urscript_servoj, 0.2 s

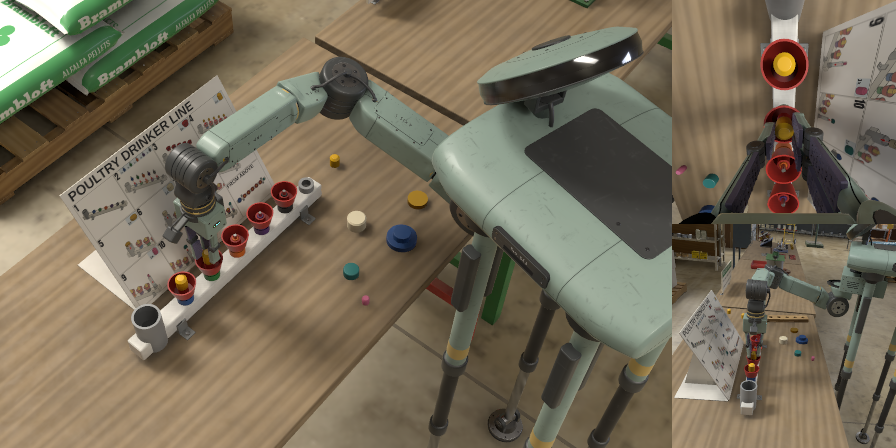R joints -15 109 -85 87 -72 96 -1, 491 478 130, 0 0 -100, 96 27 0, 21. Torso joints 591. Base. Camera -473 857 1528, 50 -35 -79, -58 -81 0
servoj([-0.2663, 1.8958, -1.4783, 1.5160, -1.2482, 1.6749, -0.0255])
rq_move(211)
set_torso([0.591])
set_base([0.000, 0.000, 0.0000])

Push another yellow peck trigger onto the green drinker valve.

servoj([-0.2648, 1.8814, -1.4917, 1.5274, -1.2610, 1.6587, -0.0218])
rq_move(229)
